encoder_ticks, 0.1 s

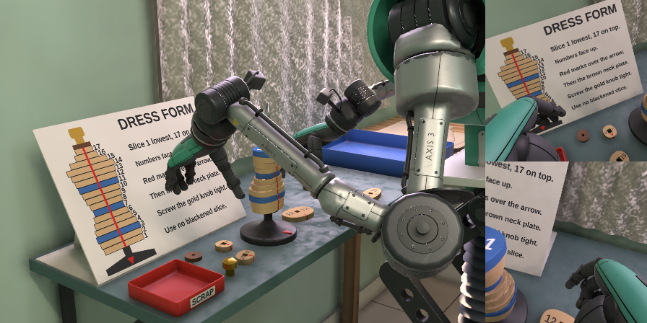R joints 61 45 -88 125 18 -68 107, 415 -16 99, 5 39 -92, 99 -14 0, 46, tips 15 5 124, 15 88 126, 6 44 73, -10 40 65, -21 39 59. L joints -15 28 32 132 59 -82 11, 372 312 173, 1 -39 -92, -100 -1 0, 96, tips 15 12 123, 21 -106 124, 4 -106 125, -13 -107 122, -28 -104 102. Torso joints 280. Camera -295 1054 496, 60 -75 -27, -78 -62 -2
2744,2563,1041,3473,2248,1278,3262,46,15,5,124,15,88,126,6,44,73,-10,40,65,-21,39,59,1878,2371,2407,3552,2724,1113,2170,96,15,12,123,21,-106,124,4,-106,125,-13,-107,122,-28,-104,102,280

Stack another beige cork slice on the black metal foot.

2692,2557,1015,3417,2168,1316,3307,46,15,5,124,15,89,126,6,44,74,-10,40,65,-21,40,58,1879,2372,2408,3553,2725,1112,2171,96,15,12,123,21,-106,124,4,-106,125,-13,-107,122,-28,-104,102,280
